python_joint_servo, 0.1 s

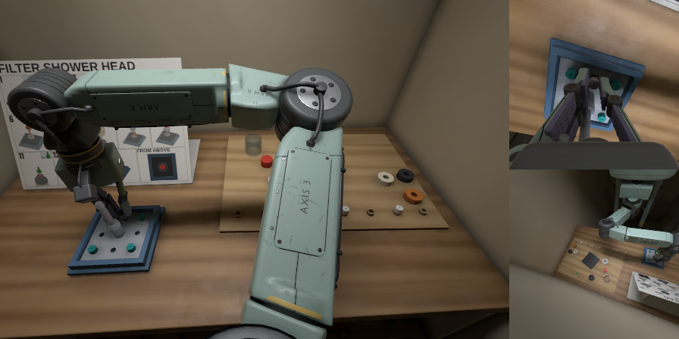R joints 23 110 -79 114 -67 91 -104, 563 261 56, 0 0 -100, 28 -96 0, 13. Torso joints 590. Base. Head -3 43. Camera 238 -4 464, 72 -4 -69, -5 -100 0
arm.servo_j([0.404, 1.926, -1.382, 1.983, -1.169, 1.592, -1.810])
arm.gripper.move(0.013)
torso.move(0.590)
base.move(0.000, 0.000, 0.000)
head.move(-0.050, 0.759)

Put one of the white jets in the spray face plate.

arm.servo_j([0.403, 1.923, -1.388, 1.986, -1.174, 1.588, -1.808])
arm.gripper.move(0.010)
